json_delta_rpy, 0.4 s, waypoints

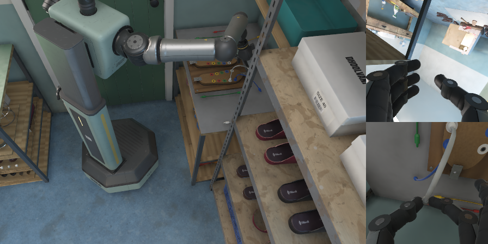R 565 -569 936, 18 -37 -91, 58 79 -21, 5, tips 0 -14 143, 23 78 145, 0 9 144, -23 89 140. L -80 305 652, -99 -9 -6, 11 -95 -30, 22, tips 0 21 145, 23 -19 147, 0 -19 147, -23 -19 147. Base. Camera -577 -866 2089, 46 28 -84, 57 -82 4

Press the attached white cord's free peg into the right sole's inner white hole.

{"right": {"position": {"x": 1.0, "y": 37.9, "z": 8.7}, "rotation": {"roll": -5.0, "pitch": 10.0, "yaw": 31.6}, "grip": 0.00, "thumb": {"thumb_x": 0.0, "thumb_y": 22.2, "thumb_z": -11.7}, "index": {"index_x": 0.0, "index_y": -0.1, "index_z": 0.0}, "middle": {"middle_x": 0.0, "middle_y": -31.5, "middle_z": -19.9}, "ring": {"ring_x": 0.0, "ring_y": 0.2, "ring_z": 0.2}}, "left": {"position": {"x": 0.0, "y": -0.2, "z": 0.1}, "thumb": {"thumb_x": 0.0, "thumb_y": 0.6, "thumb_z": 0.0}, "index": {"index_x": 0.0, "index_y": 0.3, "index_z": 0.1}, "middle": {"middle_x": 0.0, "middle_y": 0.3, "middle_z": 0.1}, "ring": {"ring_x": 0.0, "ring_y": 0.3, "ring_z": 0.1}}, "base": {"forward": 0.2, "left": 0.1, "turn_left": 0.0}}
